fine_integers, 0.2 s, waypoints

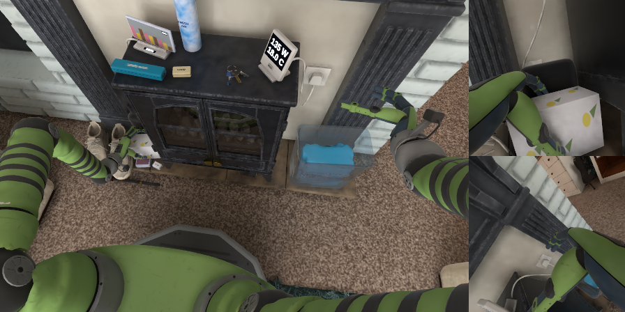R 563 -401 756, 69 67 -29, 60 -75 -29, 118, tips 15 -28 141, 23 110 144, 6 110 144. L 664 347 172, 54 -36 -76, -83 -14 -53, 104, tips 15 19 143, 23 -100 144, 6 -101 144. Camera 122 -171 1260, 44 8 -89, 14 -99 -1
56337,-40148,75597,-20677,-4850,-13568,11810,1509,-2775,14082,2314,11016,14384,615,11043,14375,66431,34726,17197,-20280,19711,-10253,10391,1529,1850,14294,2288,-10020,14407,606,-10062,14364

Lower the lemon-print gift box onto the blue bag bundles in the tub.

56340,-40149,75589,-20663,-4846,-13581,11810,1507,-2774,14083,2316,11015,14384,617,11042,14376,66438,34449,15967,-20281,19687,-10226,10408,1538,1849,14293,2286,-10034,14406,606,-10002,14365
